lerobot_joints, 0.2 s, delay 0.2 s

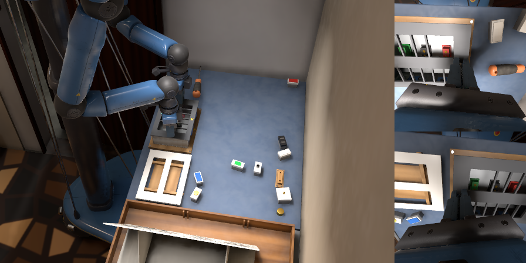R joints -18 -31 119 0 -88 18, 236 -167 899, 0 0 -100, 0 100 0, 8. L joints -47 -10 104 0 -94 23, 281 1 900, 0 0 -100, 40 91 0, 8. Torso joints 833. Base. Camera 237 -1322 2214, 6 66 -75, 100 -8 0
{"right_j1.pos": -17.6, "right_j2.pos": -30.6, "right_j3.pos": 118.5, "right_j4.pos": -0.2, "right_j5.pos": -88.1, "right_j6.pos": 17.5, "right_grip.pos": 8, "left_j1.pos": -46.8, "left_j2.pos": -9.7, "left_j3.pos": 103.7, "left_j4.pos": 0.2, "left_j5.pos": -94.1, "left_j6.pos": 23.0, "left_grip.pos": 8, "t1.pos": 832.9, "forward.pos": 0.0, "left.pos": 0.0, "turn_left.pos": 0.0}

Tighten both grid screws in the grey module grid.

{"right_j1.pos": -17.4, "right_j2.pos": -30.4, "right_j3.pos": 118.5, "right_j4.pos": -0.1, "right_j5.pos": -88.3, "right_j6.pos": 68.5, "right_grip.pos": 0, "left_j1.pos": -47.0, "left_j2.pos": -9.7, "left_j3.pos": 103.6, "left_j4.pos": -0.1, "left_j5.pos": -94.2, "left_j6.pos": -27.9, "left_grip.pos": 0, "t1.pos": 832.9, "forward.pos": 0.0, "left.pos": 0.1, "turn_left.pos": 0.0}
